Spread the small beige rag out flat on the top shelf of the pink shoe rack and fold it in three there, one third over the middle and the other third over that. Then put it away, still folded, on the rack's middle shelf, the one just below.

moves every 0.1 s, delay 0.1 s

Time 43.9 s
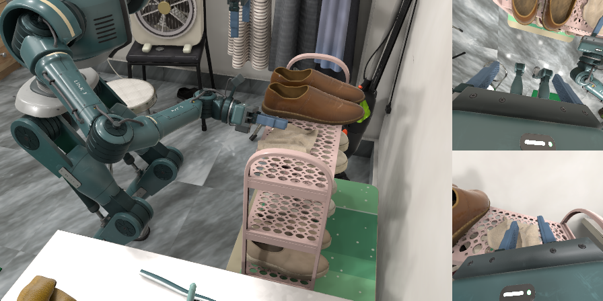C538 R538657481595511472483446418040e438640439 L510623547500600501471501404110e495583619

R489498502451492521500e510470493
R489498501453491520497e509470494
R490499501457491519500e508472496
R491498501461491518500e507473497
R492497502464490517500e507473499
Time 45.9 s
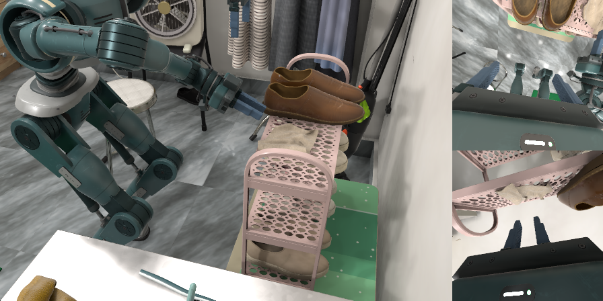C538 R524652487588541475528500596026e451589443 L510623547500600501471501404110e495583619

hold
R510504499497500494495e505512503
R522509497493500489486e510529507
R535515495488499483500e512547509
R541518494486498479496e510559512 Le500500500
R533521496488498482500e508551515
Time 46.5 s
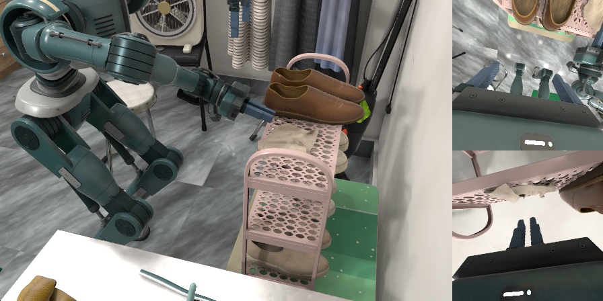C538 R533656486593524472528505596012e454600446 L510623548500600501471501404110e495583619

R521520498492498488500e504538513
R510518500496499494500e498528505
R502518500
R500517500
R500513500
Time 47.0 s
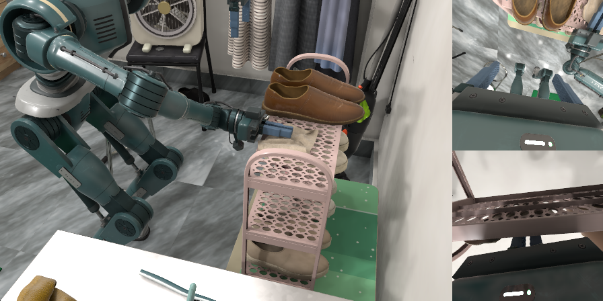C538 R543667485596503471528512595009e456621451 L510623547500600501471501404110e495583619

R499509500500499500497
hold
R499506499500500501505
hold
hold
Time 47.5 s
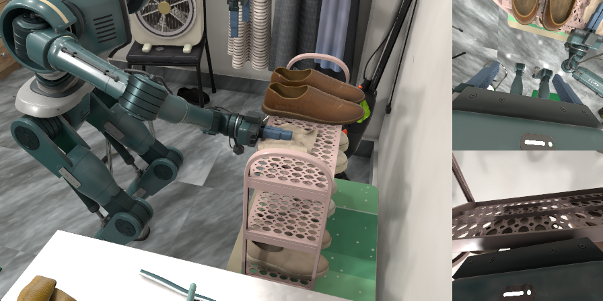C538 R543668485596501472528511595002e456622452 L509623548500600501471501404110e495583619

hold
hold
R499505497502500501514
R498504494504500500526
R497504493504500500500
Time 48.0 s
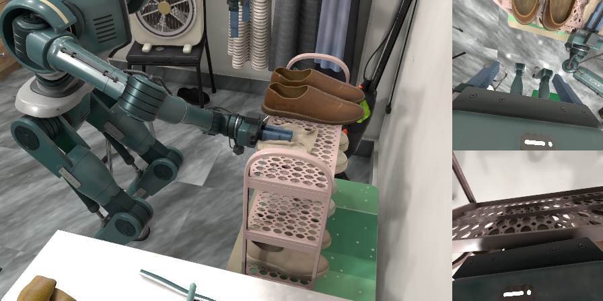C538 R543668483596502472528508596025e455622450 L509623548500600501471501404110e495583619

R497504493503500500521
R497504494502500500500
R497504494501500500517
R497504493
R497504493500500501517
